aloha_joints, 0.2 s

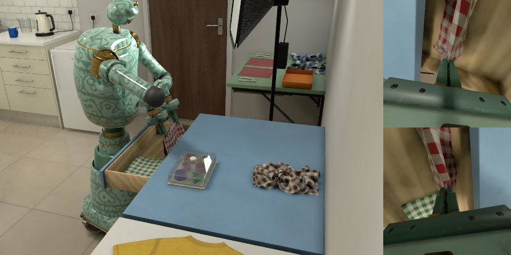R joints 82 32 -124 135 64 -105 73, 323 -150 787, 36 -9 -93, 90 -20 37, 4. L joints 44 21 -80 120 57 -118 22, 360 20 787, 38 -9 -92, -90 20 -39, 2. Torso joints 301. Base. Camera 650 -1843 1638, -10 90 -43, 99 10 -2
[0.771, 0.358, -1.394, 2.089, 1.000, -2.063, 0.383, 0.02, 1.432, 0.560, -2.163, 2.351, 1.108, -1.825, 1.265, 0.03, 0.301, 0.000, 0.000, 0.000]

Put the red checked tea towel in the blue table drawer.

[0.747, 0.362, -1.404, 2.093, 1.014, -2.079, 0.398, 0.04, 1.404, 0.547, -2.166, 2.346, 1.115, -1.810, 1.267, 0.04, 0.301, 0.000, 0.000, 0.000]
